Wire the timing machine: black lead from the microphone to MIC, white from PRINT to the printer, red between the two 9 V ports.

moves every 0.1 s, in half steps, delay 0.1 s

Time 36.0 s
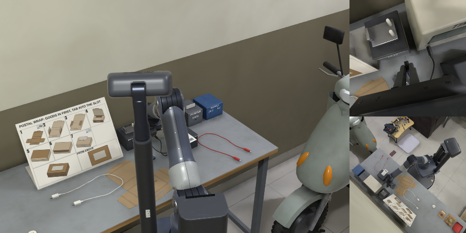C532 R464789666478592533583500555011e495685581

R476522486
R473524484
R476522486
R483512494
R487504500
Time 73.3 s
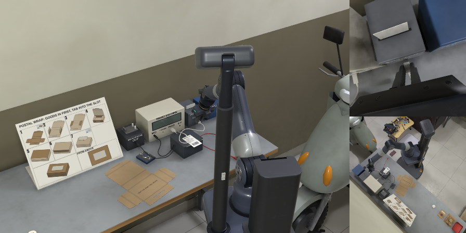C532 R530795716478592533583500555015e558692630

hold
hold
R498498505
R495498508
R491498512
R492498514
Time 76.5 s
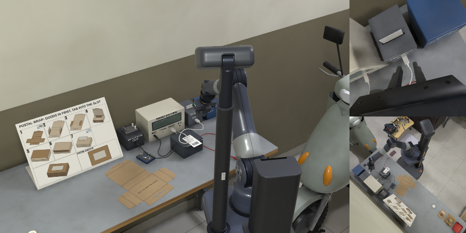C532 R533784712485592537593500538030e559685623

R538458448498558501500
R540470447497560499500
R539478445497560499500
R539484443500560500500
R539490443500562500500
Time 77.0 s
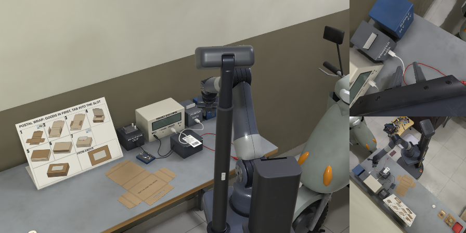C532 R544774698507592539599500483030e560674609

R539496443498560501500
R536498442498560501500
R537498439498560501500
R537500439497560499500
R537500439499562498500
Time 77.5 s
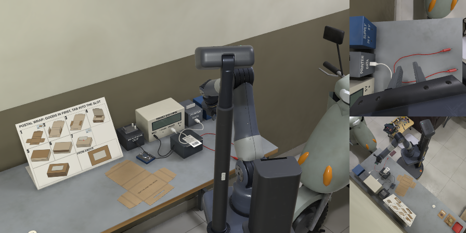C532 R554773682526592529574500433030e561670601

R534500441500560500500
R534502441500560500500
R534504441498558501500
R531508444498556501500
R529510447500556500500
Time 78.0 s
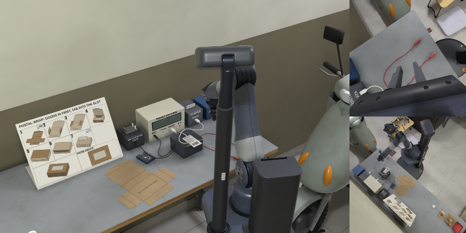C532 R563774666537592510527500404030e562668597

R526516450500556500500
R523520453498554501500
R521528458498550501500
R520532461500550500500
R519538463500550500500
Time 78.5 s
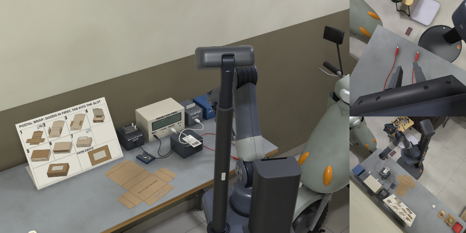C532 R568779655538592493481500402030e563668598

R515542467500548500500
R513544472500546500500
R513542472498542501500
R510530479498530501500
R506518487500518500500
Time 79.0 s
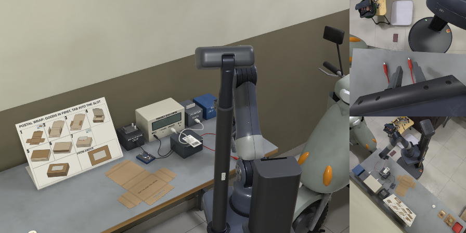C532 R573791645530592476438499421030e565672606

R502506495502508499500
R501500497
hold
hold
R502500499
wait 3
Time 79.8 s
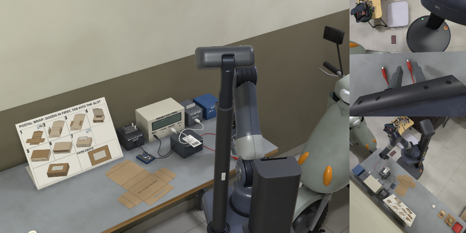C532 R573793644529592475434500425030e565672607

R501504497
R501510497
R502522499
R500530500500498500500
R501532497
R501528497
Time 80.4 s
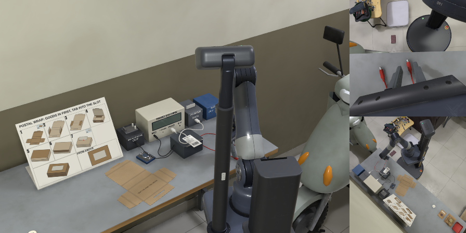C532 R573797644529592475435500424030e565675611

R502520499
R500512500
R500506500
hold
hold
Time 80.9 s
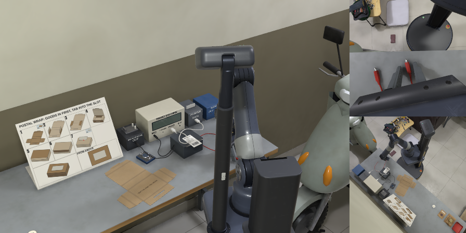C532 R573803644529592475435500424030e564677614

R501498497501500502470
hold
hold
hold
hold
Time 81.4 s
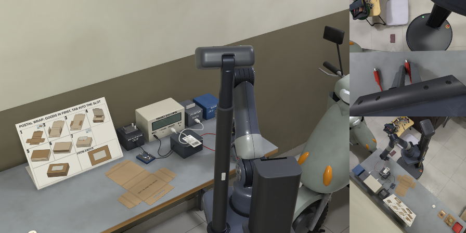C532 R573803644529592475435500424013e564677614

hold
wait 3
R502494499
R502484499500498500500
R499464503500488500500
R496448506500476500500
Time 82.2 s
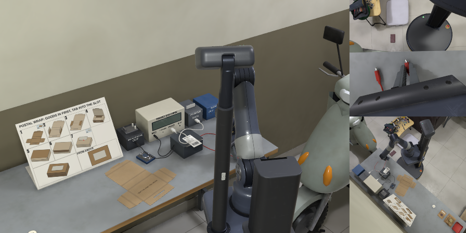C532 R573801644529593475435500424011e565676613

R491442512500464500500
R491442516500454500500
R488442519500448500500
R488442519500444500500
R486442520500440500500
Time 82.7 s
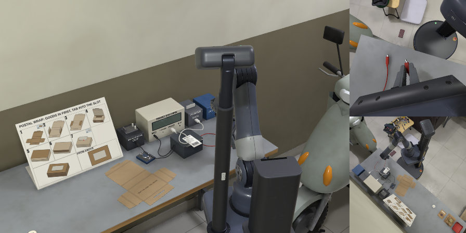C532 R571786648536593487466500406011e564669601

R485444523501440502500
R482448526501440502500
R478452527500438500500
R473458531500438500500
R470464534500438500500
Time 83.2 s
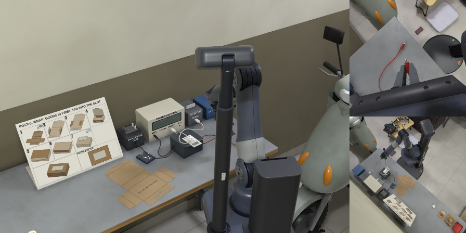C532 R566773654537593506517500401011e565664588

R467472538500438500500
R463476539501438502500
R461482540501440502500
R458486543501438502500
R455492546500438500500
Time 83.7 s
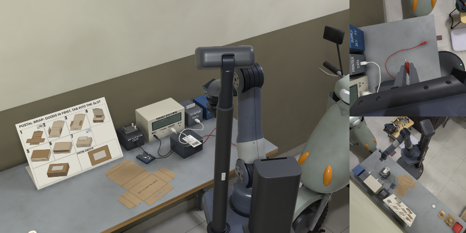C532 R556764665526593527573499432011e566663584

R453498547500438500500
R451500548501438502500
R450500548501436502500
R451502546501438502500
R450504548501440502500
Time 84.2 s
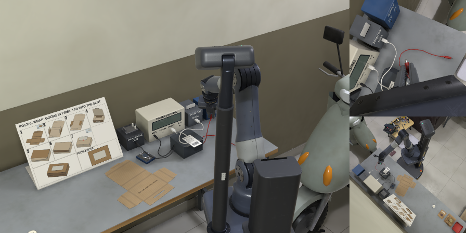C532 R542763678506593536599499484011e564665590

R450508548502442499500
R446516550502442499500
R445530552501446502500
R446542556501454502500
R453552551500466500500
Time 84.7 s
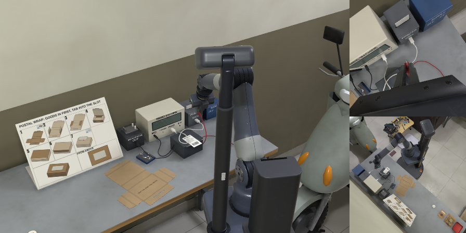C532 R528768692487593534593500537011e560671603

R459556545500478500500
R470546534501486502500
R482530521503492501500
R493512509
R498502501
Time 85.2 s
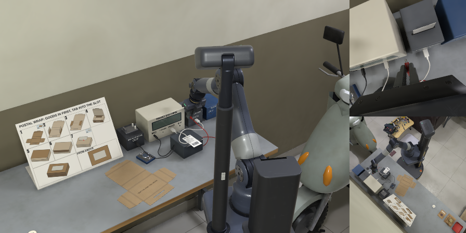C532 R518781704480593530583500555011e554682618

R501498497500500500500
hold
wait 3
R499504498
R494512496
R486524492
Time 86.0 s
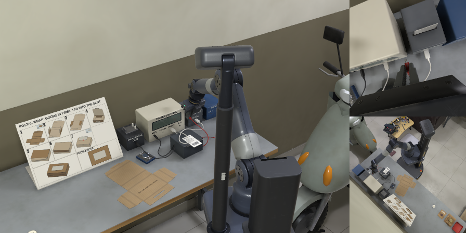C532 R517781704480593531583500555011e553682618

R482534492
R479542490
R477544489
R479536490500498500500
R485526493
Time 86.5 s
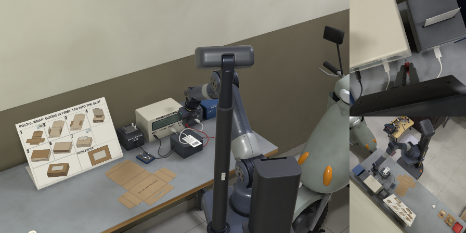C532 R513790702480593530583500555011e549686621

R492514495
R497506497
hold
hold
hold
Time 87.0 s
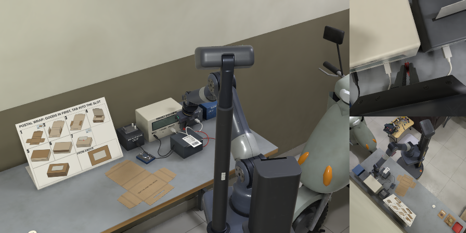C532 R509796701480593530583500556011e547688622

hold
hold
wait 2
R502498499501500502500
hold
R502498499503500501500
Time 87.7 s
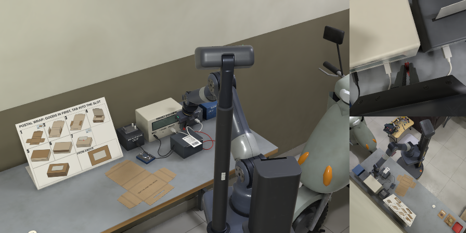C532 R509796701480593530583500556011e548688622

R499498503
R497498503
R497500503
R499498504
R499498503
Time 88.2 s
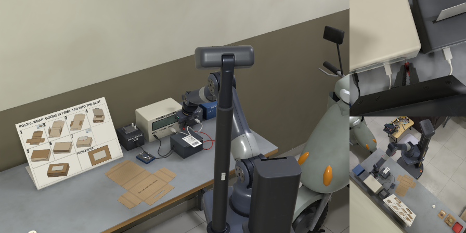C532 R509796702479593531583500556011e547689623

hold
hold
R498498505
R495498510
R493498511
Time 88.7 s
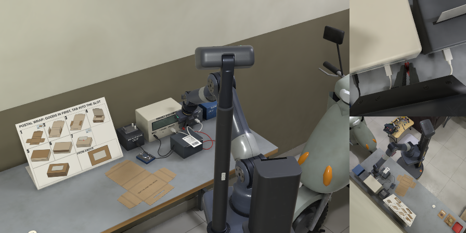C532 R508796703479593531583500556011e547689623

R492498514
hold
hold
hold
R501498502
R503498497
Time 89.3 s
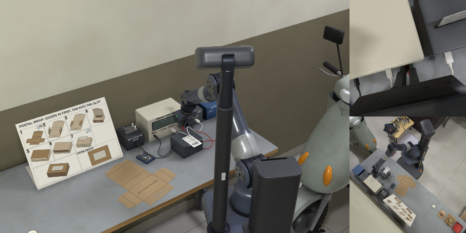C532 R507796704480593530583500556011e547690624

hold
hold
R503498497
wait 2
R503498497500500500518
R502498499
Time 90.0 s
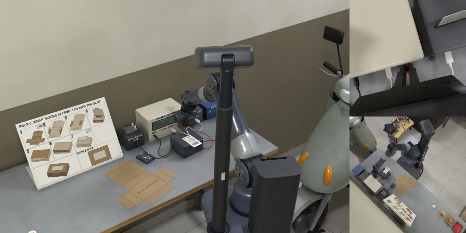C532 R507796704479593532583500556011e547690624

hold
hold
hold
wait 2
R503494497
R505484496500500500504
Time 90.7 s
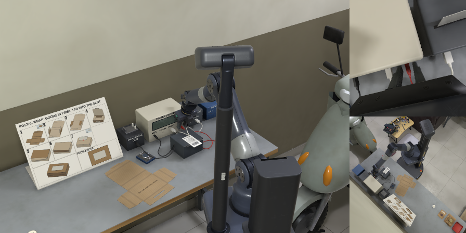C532 R508796704479593531583500556029e547690624

R507462491500504500500
R512440485500510500500
R522424479500524500497
R535420472500540500500
R544430469500552500500
